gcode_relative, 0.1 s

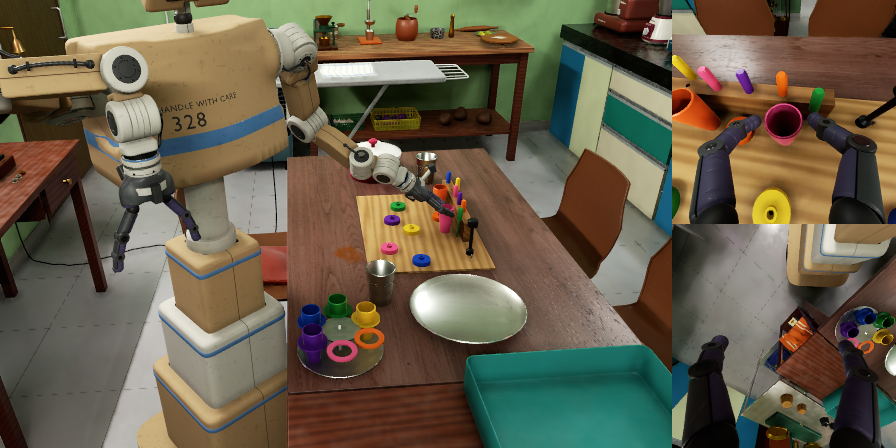R 309 -268 361, 0 0 -100, 0 100 0, 126, tips 0 -74 146, 0 74 147. L 241 648 87, 41 67 -62, 85 -52 0, 54, tips 0 36 146, 0 -35 146. Base. Camera 1178 -628 882, -65 59 -48, 68 74 -2

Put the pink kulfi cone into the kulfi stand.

T2 G91 G1 X0.1 Y0.2 Z-1.5 A0.0 B0.0 C0.0 S43.9
